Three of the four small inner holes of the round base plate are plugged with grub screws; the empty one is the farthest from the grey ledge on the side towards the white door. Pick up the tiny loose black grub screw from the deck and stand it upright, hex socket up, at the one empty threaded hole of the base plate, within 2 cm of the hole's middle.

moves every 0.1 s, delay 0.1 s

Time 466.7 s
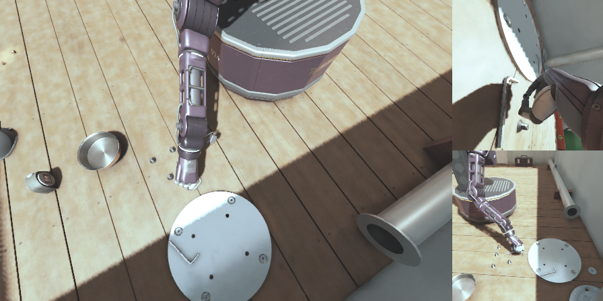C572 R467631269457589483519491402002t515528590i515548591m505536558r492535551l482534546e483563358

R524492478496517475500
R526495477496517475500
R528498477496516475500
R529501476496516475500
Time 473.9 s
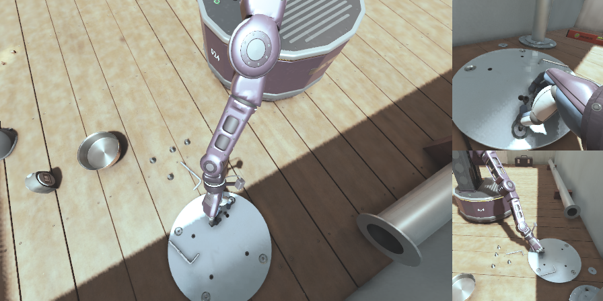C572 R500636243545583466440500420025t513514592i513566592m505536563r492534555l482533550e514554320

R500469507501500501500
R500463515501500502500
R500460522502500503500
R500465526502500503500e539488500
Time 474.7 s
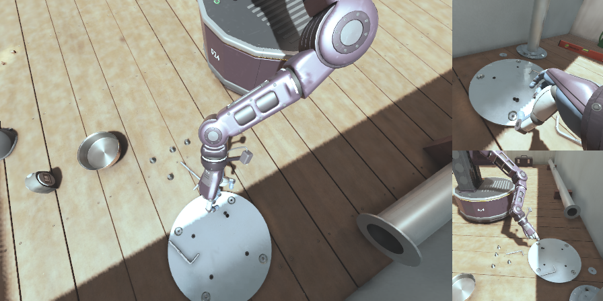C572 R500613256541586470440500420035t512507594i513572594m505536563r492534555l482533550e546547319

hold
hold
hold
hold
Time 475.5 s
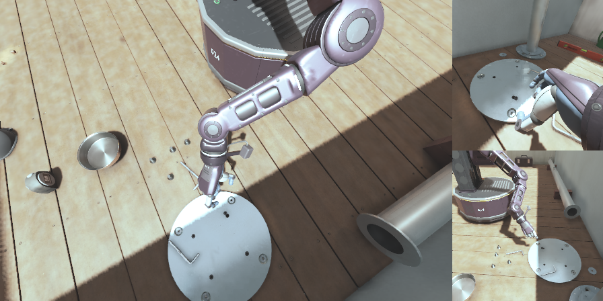C572 R500611258540587470440500420035t512507594i513572594m505536563r492534555l482533550e547547319

hold
hold
hold
hold
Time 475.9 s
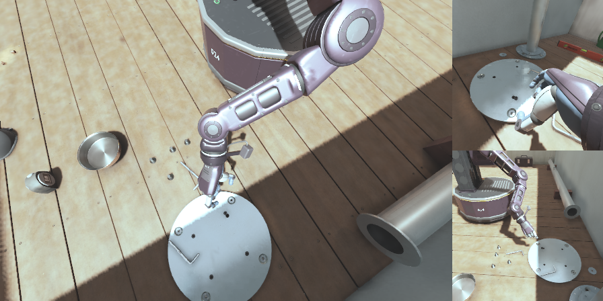C572 R500611258540587470440500420035t512507594i513572594m505536563r492534555l482533550e547547319

done
